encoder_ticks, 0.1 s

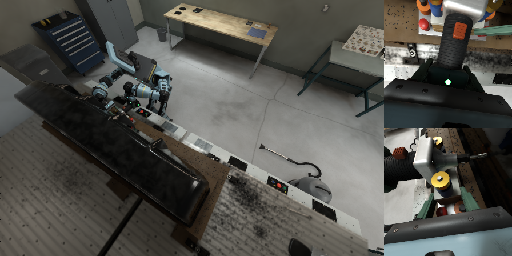R joints 122 2 -71 52 114 -67 -44, 623 131 309, 0 78 -62, 100 0 0, 56. L joints 141 46 -80 110 -83 98 -123, 499 205 342, 31 -4 -95, -14 -99 -1, 70. Torso joints 362. Base. Camera 938 1139 1383, -44 -25 -87, -50 86 1
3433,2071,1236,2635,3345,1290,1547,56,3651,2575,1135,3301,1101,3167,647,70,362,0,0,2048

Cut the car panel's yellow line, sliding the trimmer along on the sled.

3435,2046,1238,2596,3344,1283,1533,16,3649,2581,1134,3289,1095,3172,634,60,362,0,-8,2049
